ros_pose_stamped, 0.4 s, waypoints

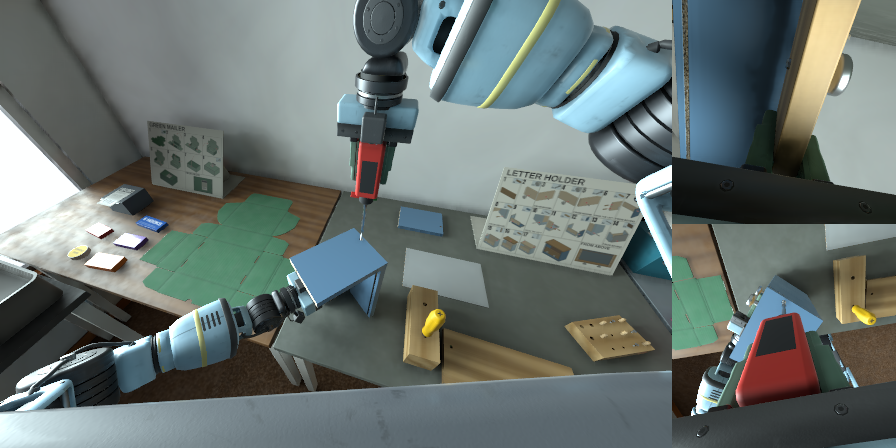R 472 -83 1203, 1 0 -100, -29 -96 -1, 42. L 475 -20 879, 49 -87 1, 87 49 -1, 16. Base. Head -3 45. Camera 125 -4 1422, 71 -4 -70, -5 -100 0
right_pose: {position: {x: 0.4724, y: -0.0825, z: 1.2025}, orientation: {x: -0.989, y: 0.146, z: -0.004, w: 0.002}}
right_gripper: {position: 0.0418}
left_pose: {position: {x: 0.4752, y: -0.0199, z: 0.8785}, orientation: {x: 0.354, y: 0.610, z: -0.361, w: 0.611}}
left_gripper: {position: 0.0159}
base: {forward: 0.0000, left: 0.0000, turn_left: 0.000}
head: {pan: -0.052, tilt: 0.778}

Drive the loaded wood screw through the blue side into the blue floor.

right_pose: {position: {x: 0.4727, y: -0.0824, z: 1.1929}, orientation: {x: -0.989, y: 0.146, z: -0.004, w: 0.002}}
right_gripper: {position: 0.0321}
left_pose: {position: {x: 0.4751, y: -0.0193, z: 0.8739}, orientation: {x: 0.351, y: 0.612, z: -0.362, w: 0.609}}
left_gripper: {position: 0.0000}
base: {forward: -0.0002, left: -0.0001, turn_left: 0.000}
